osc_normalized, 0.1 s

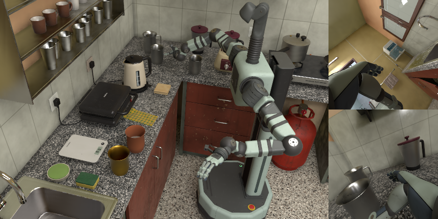R 484 -690 121, 78 -52 -35, -55 -83 0, 81, tips 13 -26 94, 18 105 94, 4 106 95, -11 106 92. L 357 616 208, 44 62 -65, -37 -53 -76, 81, tips 13 10 103, 18 -89 104, 3 -90 105, -11 -90 102. Camera 528 1511 1220, -1 -80 -60, -100 0 1

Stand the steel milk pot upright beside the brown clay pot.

[0.010, -0.007, -0.009, 0.000, 0.000, 0.000, -1.00, 0.000, 0.000, 0.000, 0.000, 0.000, 0.000, 0.000, 0.000, 0.000, 0.000, 0.000, 0.000, 0.000, 0.000, 0.000, 0.000, 0.000, 0.000, -1.00, 0.000, 0.000, 0.000, 0.000, 0.000, 0.000, 0.000, 0.000, 0.000, 0.000, 0.000, 0.000]
